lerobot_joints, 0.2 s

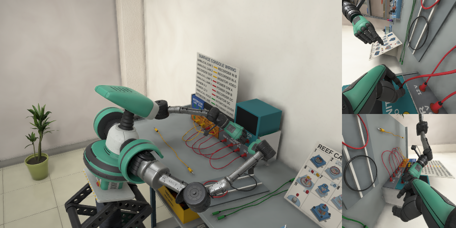R joints 82 72 -36 78 118 -80 -107, 607 -412 172, 72 8 -69, -11 99 0, 13, tips 15 27 124, 15 67 125, 6 43 74, -10 40 66, -21 38 59. L joints 113 -3 -84 60 75 -45 -37, 673 -208 129, 71 -1 -71, 2 100 0, 0, tips 18 -37 125, 16 -55 126, 7 -44 68, -10 -41 60, -21 -41 54. Torso joints 130. Base. Camera -317 -1226 948, 43 79 -43, 88 -48 0
{"right_j1.pos": 82.0, "right_j2.pos": 71.9, "right_j3.pos": -36.0, "right_j4.pos": 77.7, "right_j5.pos": 118.2, "right_j6.pos": -79.8, "right_j7.pos": -106.8, "right_grip.pos": 13, "right_thumb_x.pos": 14.8, "right_thumb_y.pos": 27.0, "right_thumb_z.pos": 124.3, "right_index_x.pos": 14.9, "right_index_y.pos": 66.6, "right_index_z.pos": 125.3, "right_middle_x.pos": 6.3, "right_middle_y.pos": 43.4, "right_middle_z.pos": 74.4, "right_ring_x.pos": -9.7, "right_ring_y.pos": 40.4, "right_ring_z.pos": 65.9, "right_little_x.pos": -21.2, "right_little_y.pos": 38.5, "right_little_z.pos": 59.2, "left_j1.pos": 113.1, "left_j2.pos": -2.9, "left_j3.pos": -84.3, "left_j4.pos": 60.0, "left_j5.pos": 74.8, "left_j6.pos": -44.6, "left_j7.pos": -36.6, "left_grip.pos": 0, "left_thumb_x.pos": 17.6, "left_thumb_y.pos": -36.7, "left_thumb_z.pos": 124.8, "left_index_x.pos": 16.3, "left_index_y.pos": -55.5, "left_index_z.pos": 125.7, "left_middle_x.pos": 6.6, "left_middle_y.pos": -44.1, "left_middle_z.pos": 67.7, "left_ring_x.pos": -9.5, "left_ring_y.pos": -41.3, "left_ring_z.pos": 60.2, "left_little_x.pos": -21.3, "left_little_y.pos": -40.5, "left_little_z.pos": 54.4, "t1.pos": 129.9, "forward.pos": 0.0, "left.pos": 0.0, "turn_left.pos": 0.0}

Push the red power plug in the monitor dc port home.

{"right_j1.pos": 82.0, "right_j2.pos": 71.9, "right_j3.pos": -36.0, "right_j4.pos": 77.6, "right_j5.pos": 118.2, "right_j6.pos": -79.8, "right_j7.pos": -106.8, "right_grip.pos": 13, "right_thumb_x.pos": 14.7, "right_thumb_y.pos": 26.8, "right_thumb_z.pos": 124.2, "right_index_x.pos": 14.5, "right_index_y.pos": 66.9, "right_index_z.pos": 125.3, "right_middle_x.pos": 6.1, "right_middle_y.pos": 43.4, "right_middle_z.pos": 74.2, "right_ring_x.pos": -9.8, "right_ring_y.pos": 40.1, "right_ring_z.pos": 65.6, "right_little_x.pos": -20.9, "right_little_y.pos": 38.5, "right_little_z.pos": 59.3, "left_j1.pos": 113.3, "left_j2.pos": -3.2, "left_j3.pos": -84.4, "left_j4.pos": 59.5, "left_j5.pos": 74.1, "left_j6.pos": -44.8, "left_j7.pos": -36.1, "left_grip.pos": 11, "left_thumb_x.pos": 15.6, "left_thumb_y.pos": -27.7, "left_thumb_z.pos": 124.8, "left_index_x.pos": 15.3, "left_index_y.pos": -66.5, "left_index_z.pos": 125.7, "left_middle_x.pos": 6.6, "left_middle_y.pos": -43.1, "left_middle_z.pos": 73.7, "left_ring_x.pos": -9.5, "left_ring_y.pos": -39.3, "left_ring_z.pos": 64.2, "left_little_x.pos": -21.4, "left_little_y.pos": -40.6, "left_little_z.pos": 56.6, "t1.pos": 129.8, "forward.pos": 0.2, "left.pos": 0.1, "turn_left.pos": 0.0}
